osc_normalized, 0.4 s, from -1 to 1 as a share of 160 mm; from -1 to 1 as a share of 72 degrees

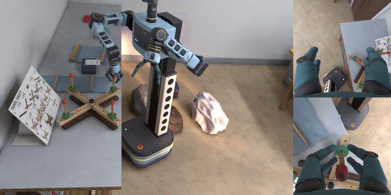R 357 65 164, -10 -7 -99, -55 84 0, 25, tips 19 -21 131, 19 20 131, -19 20 131, -19 -20 131. L 402 472 435, 42 24 -88, 73 -67 16, 112, tips 19 66 131, 19 -66 131, -19 -66 131, -19 66 131. Base. Camera 1086 1384 1196, -48 -63 -61, -83 56 7

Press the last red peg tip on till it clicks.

[0.000, 0.000, -0.011, 0.000, 0.000, 0.000, 0.83, 0.000, 0.040, 0.000, 0.000, -0.049, -0.001, 0.000, -0.040, 0.000, 0.000, 0.040, 0.000, 0.000, 0.000, 0.000, 0.000, 0.000, 0.000, -1.00, 0.000, 0.000, 0.000, 0.000, 0.000, 0.000, 0.000, 0.000, 0.000, 0.000, 0.000, 0.000, 0.000, 0.000, 0.000]
